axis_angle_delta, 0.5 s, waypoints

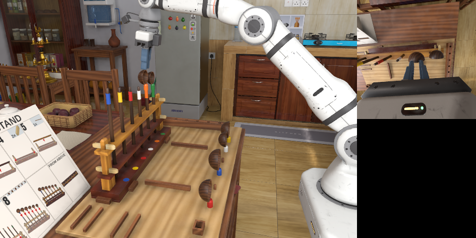R 705 -241 332, 15 -2 -99, -9 -100 0, 13. Base. Camera 393 785 542, 17 -92 -36, -98 -18 -1

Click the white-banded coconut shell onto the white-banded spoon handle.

position: -7.2 -0.3 -3.5; rotation: -0.71 -0.69 0.12 2.0; gripper: 6.5
base: 0.0 0.0 0.0
